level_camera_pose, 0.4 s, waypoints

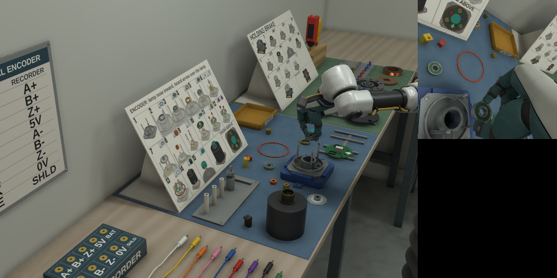R 287 670 1322, 14 99 9, -49 -1 87, 15, tips 15 26 124, 16 67 125, 6 45 63, -10 43 56, -22 42 51. Base. Camera 797, 0 46 89, 100 0 0
R572668580514599509451499587015t500500500i500500500m500500500r500500500l500500500 B500500500

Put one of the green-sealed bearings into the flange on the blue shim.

R571677577515598509448500585000t501513497i501488497r500499500l501499501
